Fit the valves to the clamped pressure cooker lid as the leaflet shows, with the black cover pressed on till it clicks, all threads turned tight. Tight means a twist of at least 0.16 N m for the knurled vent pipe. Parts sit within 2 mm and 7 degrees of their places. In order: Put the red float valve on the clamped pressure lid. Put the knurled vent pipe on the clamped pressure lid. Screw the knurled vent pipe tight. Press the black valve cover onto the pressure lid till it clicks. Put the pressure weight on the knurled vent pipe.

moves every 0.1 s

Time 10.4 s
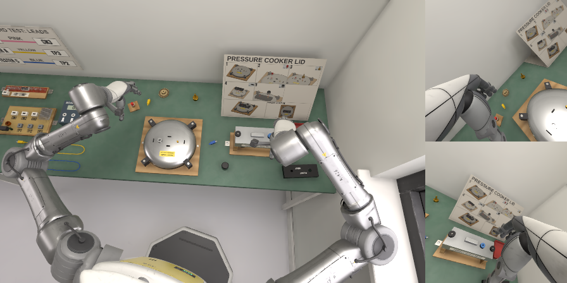C568 R557704334500600500533500594104t509490633i525612635m507613635r489613631e606681251 L425708374500600500467500406104t509510633i525388635m507387635r489387631e346699313

R500499499 L500499499
R500497499 L500497499
R500491499e499493501 L500491499e502493501
R500483498e500484501 L500482498e502484501
R500475498e500477501 L500475498e502477501
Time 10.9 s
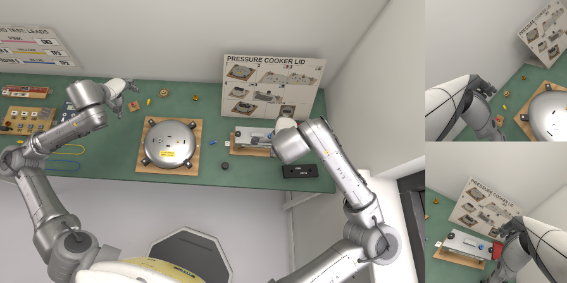C568 R557699335500600500533500594104t509490633i525612635m507613635r489613631e606678251 L425703374500600500467500406104t509510633i525388635m507387635r489387631e347696313

R500472498e499475502 L500472498e502475502
R500470499e499474502 L500470499e503474503
R500473499e499476502 L500472499e503475503
R500476499e499478501 L500476499e502478502
R500479498e499481501 L500479499e502480502
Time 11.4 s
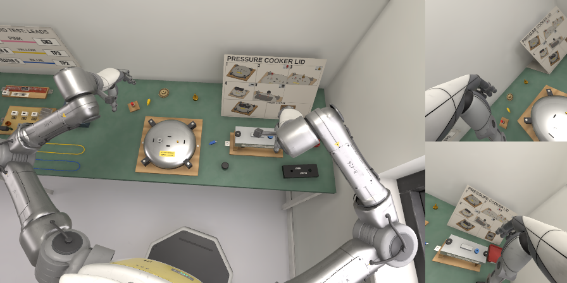C568 R557685335500600500533500594104t509490633i525612635m507613635r489613631e606664251 L425689374500600500467500406104t509510633i525388635m507387635r489387631e347682314

R501481498e500483501 L500480498e502483502
R501483499e499485501 L500482498e503484502
R500486499e500486501 L501486499e502486500
R500492499e500491500 L500492499e500491499
hold
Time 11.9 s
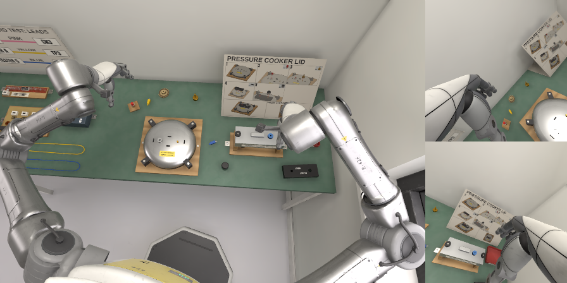C568 R557679334500600500533500594104t509490633i525612635m507613635r489613631e606656251 L425683374500600500467500406104t509510633i525388635m507387635r489387631e346674313

hold
hold
hold
hold
B500504500
R500499498 B500512500
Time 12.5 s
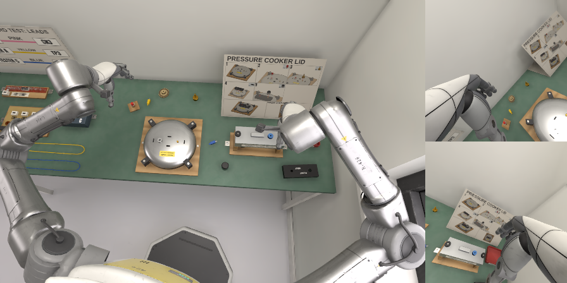C568 R557679335500600500533500594104t509490633i525612635m507613635r489613631e606656251 L424683374500600500467500406104t509510633i525388635m507387635r489387631e346674313

B500521500
B500530500
B500538500
B501546499
B501553499
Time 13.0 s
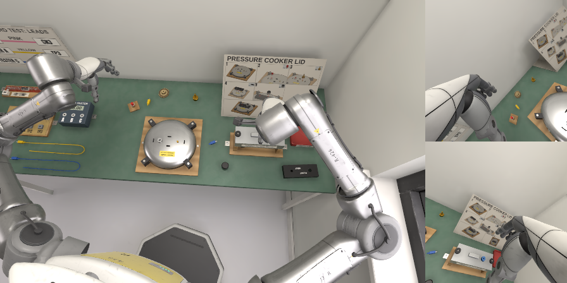C568 R541679340500600500533500594104t509490633i525612635m507613635r489613631e590656257 L409683380500600500467500406104t509510633i525388635m507387635r489387631e330674319

B500559499
B500563500
B500567500
B501569500
B501571499
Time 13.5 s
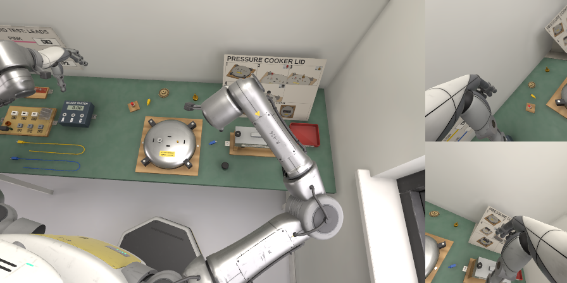C568 R510679351500600500533500594104t509490633i525612635m507613635r489613631e559656268 L377682391500600500466500406104t509510633i525388635m507387635r489387631e299674331

B500570499
B500568499
B500565500
B501561500
B500556500
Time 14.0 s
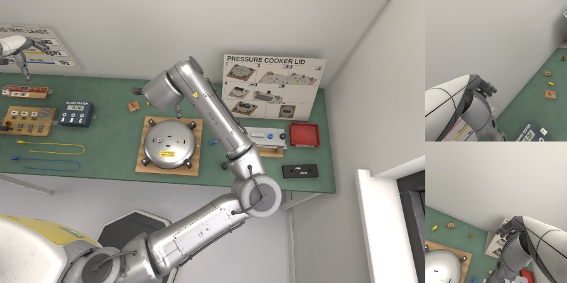C568 R477679363500600500534500594104t509490633i525612635m507613635r489613631e526656280 L344683403500600500466500406104t509510633i525388635m507387635r489387631e266674343

B500550500
B500543500
L502498497 B501534499
B500526499
B500517500
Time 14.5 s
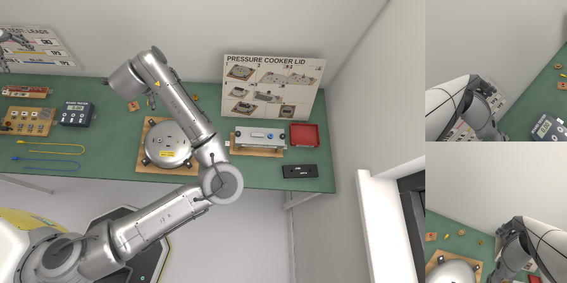C568 R457679370500600500534500594104t509490633i525612635m507613635r489613631e507656286 L325683411500600500466500406104t509510633i525388635m507387635r489387631e247674350

hold
hold
hold
hold
hold
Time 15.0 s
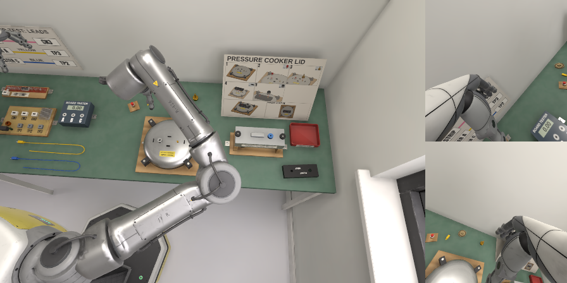C568 R457679371500600500534500594104t509490633i525612635m507613635r489613631e505656287 L324682411500600500466500406104t509510633i525388635m507387635r489387631e245674351

hold
hold
hold
hold
Rm500499500
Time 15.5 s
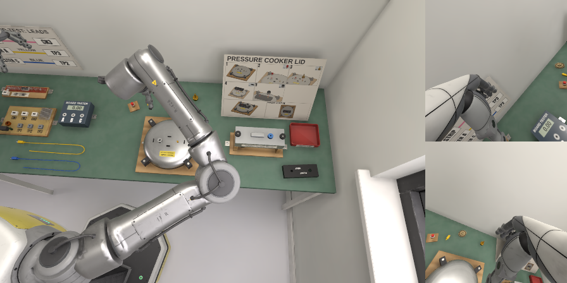C568 R456679371500600500534500594104t509490633i525612635m507613635r489613631e505656287 L324683411500600500466500406104t509510633i525388635m507387635r489387631e245674351

Ri498500500m499487501r500493501
Ri495500500m498454486r499465497
Ri493500499m499442464r500435471
Ri494500499m501451451r500441448
Rm502478462r502468445
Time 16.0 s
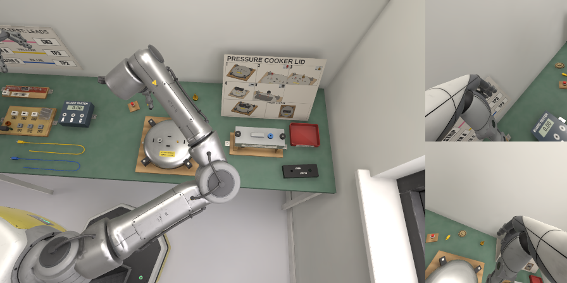C568 R456679371500600500534500594076t509490633i518612634m505554603r488550605e505656287 L324683411500600500466500406104t509510633i525388635m507387635r489387631e245674351

Rm501494482r501493466
Ri499500500m501498492
Rm500500495
R500500499t500503501i499495502
R496505501t501506501i500490502
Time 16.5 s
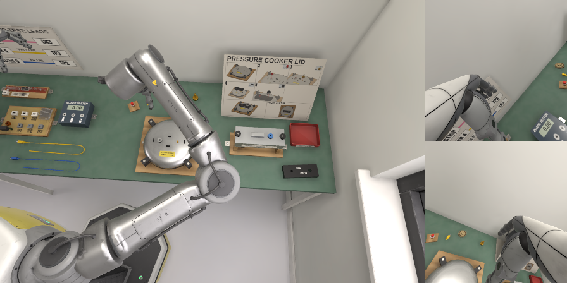C568 R456679371500600500534500594073t509490633i516612634m507547581r489543572e505656287 L324683411500600500466500406104t509510633i525388635m507387635r489387631e245674351

R491511505500501500500t501509501i500487501
R485520510500503500500t502511500i500488500
R479528514500504500500t502509499i500491499
R474537518500505500500t502509500i500491500
R470543521501506500500t501509500i500490500
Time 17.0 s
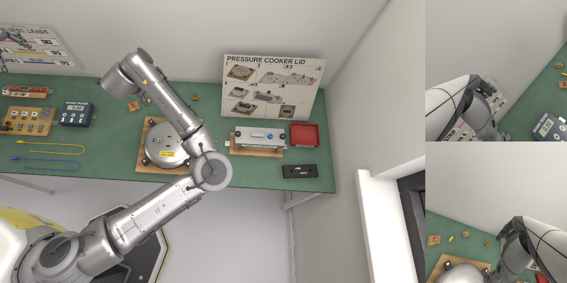C568 R447691377500600499539501592049t511505634i516593635m507547580r489543572e499662296 L324683411500600500466500406104t509510633i525388635m507387635r489387631e245674351

R467546522501507500500t502510500i500490500e472528532
R467546523501508500500t502511500i500495500e470529531
R467546523501508500500t502509500i500495500e467527530
R467546522501509500500t500506500i501492499m500500499r500500499e465526528
R467547522501509500500t500497500i500499500m500499500r501500500e461527527
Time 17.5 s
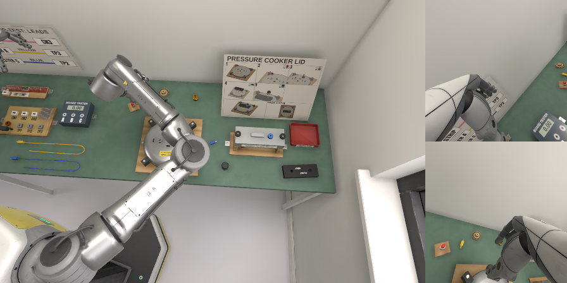C568 R430716390500600499551501586030t513519634i516582635m507547580r489543571e484675311 L324683411500600500466500406104t509510633i525388635m507387635r489387631e245674351

R467547522501508499500t500498500i500499500
R467547523501508500500t500501500e459515525
R468546523501508500500t501516498i501484497m500500498r500500498e458512523
R471542521501507500500t500501500i499500500m500501500r499500500e459511520
R474539518501505500500t500501500i500502500e462506517
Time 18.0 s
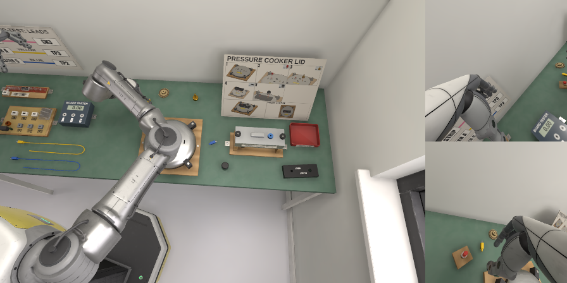C568 R413740402500600499563501578018t515526633i517573634m507547579r489543570e462684324 L324683411500600500466500406104t509510633i525388635m507387635r489387631e245674351

R479532514502504500500t499494501i499509502r500500501
R484526511502503500500
R489520507501502500500t500499500i500501500e479503507
R494514504e486496506
R497506502
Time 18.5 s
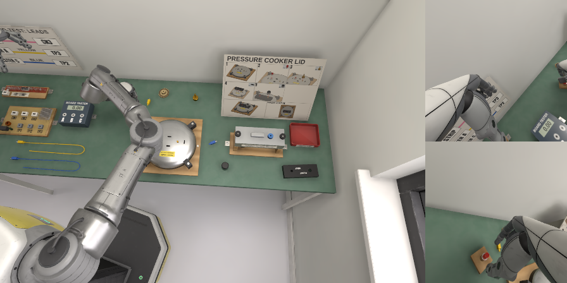C568 R405754408500600499567500575028t514520634i517581635m507547580r489543571e450685329 L324683411500600500466500406104t509510633i525388635m507387635r489387631e245674351

hold
R501499498
hold
hold
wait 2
R501498498
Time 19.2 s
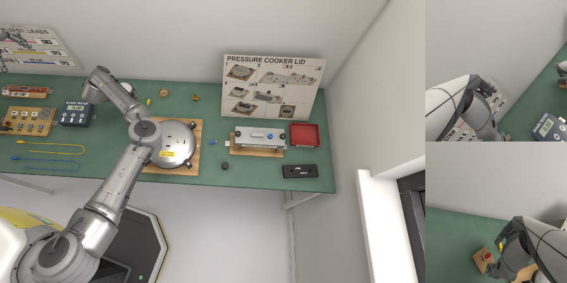C568 R405754408500600500567500575028t514520634i517581635m507547580r489543571e449685329 L324683411500600500466500406104t509510633i525388635m507387635r489387631e245674351

hold
hold
hold
R501505500t501503500i500498500
R502511500t501505500i500496500
R502515500
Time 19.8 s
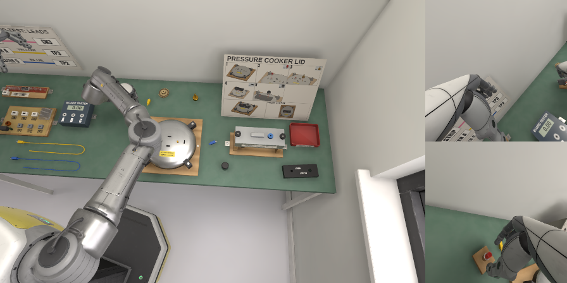C568 R405757409500600500567500575025t514522634i517580635m507547580r489543571e449686329 L324683411500600500466500406104t509510633i525388635m507387635r489387631e245674351

R501516499t501504500i500496500
R501513499t501503500i500496500
R501508499t500503500i499496500
R500503498t500503500i499496500e496498502
Rt501503500i500496500e497498502
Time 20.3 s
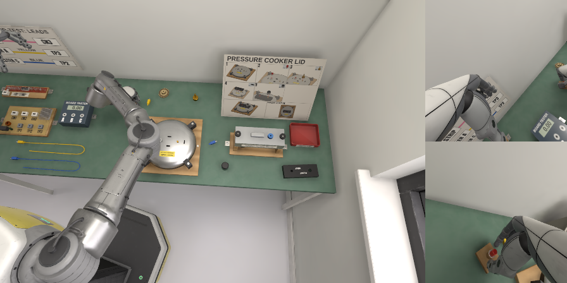C568 R405763409500600500567500575017t515527634i516574635m507547580r489543571e447688328 L324683411500600500466500406104t509510633i525388635m507387635r489387631e245674351

R501498499t500503500i500495500
Rt500504500i500495500
Ri500495500
Rt500504500i500495500
Rt501503500i501495500
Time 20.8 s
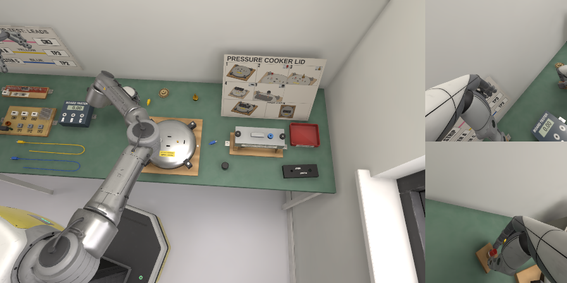C568 R405763409500600500567500575009t516532634i517567636m507547580r489543571e448688329 L324683411500600500466500406104t509510633i525388635m507387635r489387631e245674351

Rt501504500i501495500
Rt501504500i501495500
Ri500495500
Rt500501500i500498500
Rt500503499i500495498m500500499
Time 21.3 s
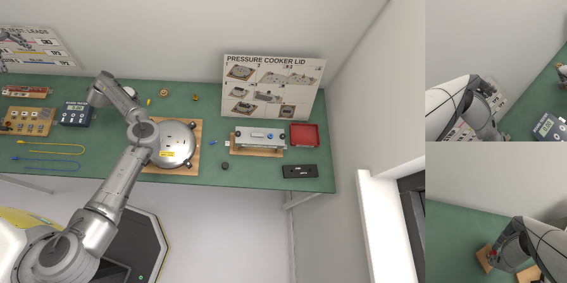C568 R405763409500600500567500575003t516536634i517562636m507547580r489543571e448688329 L324683411500600500466500406104t509510633i525388635m507387635r489387631e245674351

Rt501509497i502491496m500500496r500500497
Rt501513496i502487495
R500498499t501512496i502489496r500500497
R500490499t501512497i502488496m500500497r500500497
R501480498500501500500t501512497m500500497r500500497
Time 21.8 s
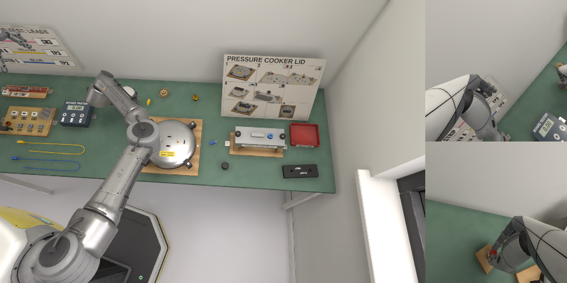C568 R405761409500600500567500575001t516537634i518561635m507548576r489543568e448687329 L324683411500600500466500406104t509510633i525388635m507387635r489387631e245674351

R502469497500505500500t501511497m500500497r500500497
R505463493500510500500t501511497m500500497r500501497
R514463481500517500500t501511496m500500497r500501497
R524469466500524500500t501511496m500500497r500501497e518482498
R532481457500528500500t501511496m500500497r500501497e522480496
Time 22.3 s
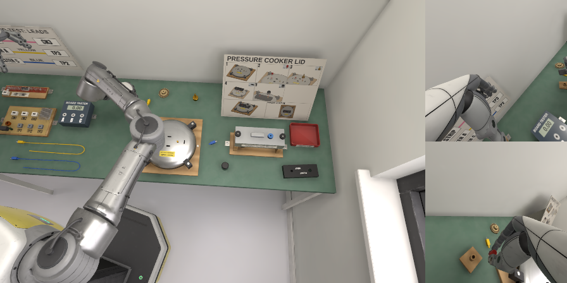C568 R410745402500600501582500557001t516537634i518561635m507548571r489544563e454678329 L324683411500600500466500406104t509510633i525388635m507387635r489387631e245674351

R534493454499530500500t501511497m500500497e520479496
R535499453498532500500t501511497r500501499e518479496
R535500453498533500500t501511497m500501498r500502499e516479496
R535499452498532500500t501512497e519479493
R535500452498531500500t501512497e519478492
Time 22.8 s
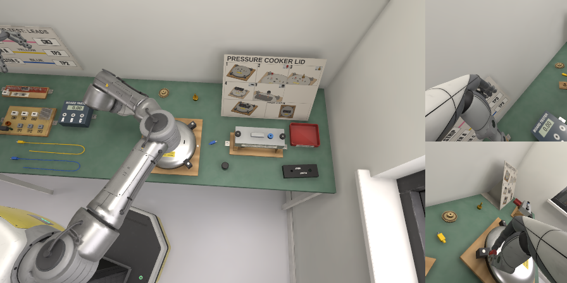C568 R428744378500600502600500505002t516537634i518561635m507549568r489547560e467667325 L324683411500600500466500406104t509510633i525388635m507387635r489387631e245674351

R534501455498527500500t501512497e519476491
R530504460498522500500t501511496e515479492
R524506467498517500500t501511496e512485493 Le503501502
R519508474498512500500t501511496e512495492
R513509482498507500500t501511497e508504494
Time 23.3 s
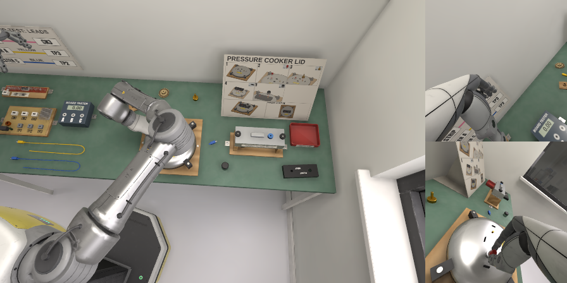C568 R441746359500600501595500470002t516537634i518561635m507549568r489547560e476657320 L324683411500600500466500406104t509510633i525388635m507387635r489387631e245674351

R508509489t501511497
R504506495t501511497
Rt501512497
Rt501511497
Rt501511497
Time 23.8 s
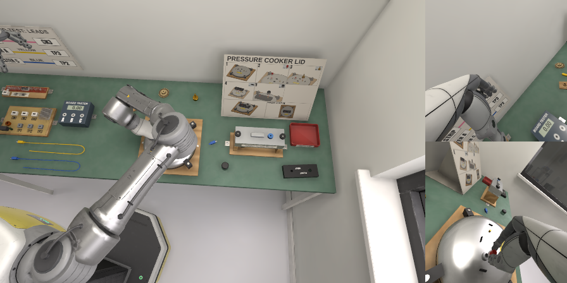C568 R443749357500600500594500467002t516537634i518561635m507549568r489547560e477659319 L324683411500600500466500406104t509510633i525388635m507387635r489387631e245674350

Rt501511496
R502501500t501511496
R502503501t501511496
R502504501t501511497
R501505500t501511497
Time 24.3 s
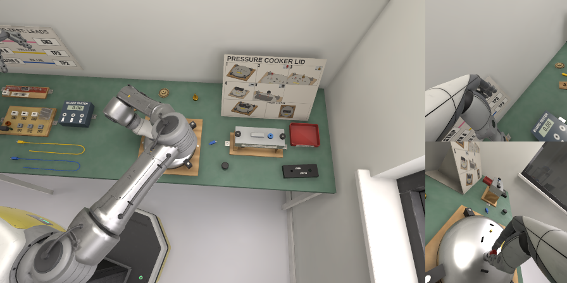C568 R444750358500600500594500467002t516537634i518561635m507549568r489547560e477660319 L324683411500600500466500406104t509510633i525388635m507387635r489387631e245674351

R501505499t501511497
R501505498t501512497
R500504499t501512497
R500505499t501512497
Rt501511496
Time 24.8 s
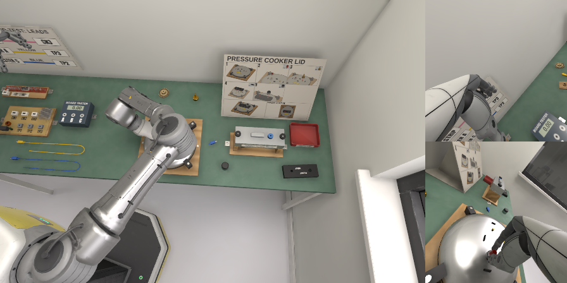C568 R444753358500600500594500467002t516537634i518561635m507549568r489547560e476662320 L324683411500600500466500406104t509510633i525388635m507387635r489387631e245674351

Rt501511496
R501500499t501511496
Rt501511497
Rt501511497
R500500498t501510497i501491497m500499500
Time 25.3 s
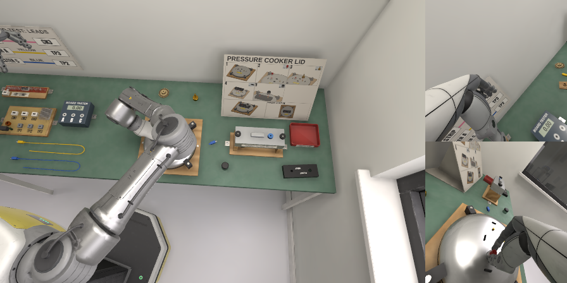C568 R444753358500600500594500467002t516537634i518561635m507549568r489547560e476662320 L324683411500600500466500406104t509510633i525388635m507387635r489387631e245674351

Rt498498501i500507502m500495509r500499501
Rt496479503i501523503m498505540r500498503
Rt493461501i503543501m499540563r500499505
Rt494461499i505536500m497560555r500500507
Ri506526497m500559528r500499506
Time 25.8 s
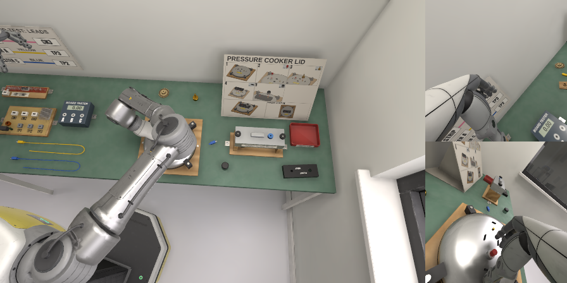C568 R444754358500600500594500467080t510500635i521602638m504590634r489546566e476662320 L324683411500600500466500406104t509510633i525388635m507387635r489387631e245674351

Rt498486497i505514497m504534505r500499505
Rm502514500r500498504
hold
R501493499t501505500i501499499m500494500
R501481499t501509500i501494500m500489500
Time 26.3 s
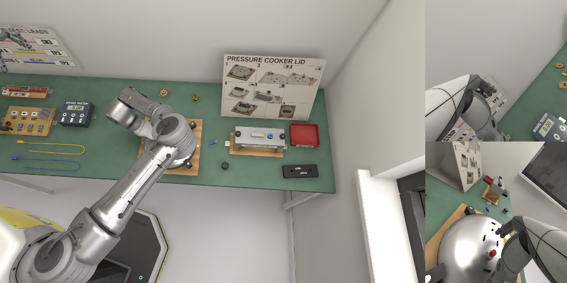C568 R444752358500600500594500467099t509494634i525609636m507609635r489544571e476661319 L324683411500600500466500406104t509510633i525388635m507387635r489387631e245674351

R504472506500497500500t502511500i500491500m500488500
R511470517500491500500t502511500i500493499m500489500
R520477531500484500500t502511500i500493499m500489500
R527487543500478500500t501506500i500492500m500495500
R532495550501474500500t501506500i500490500m500495500
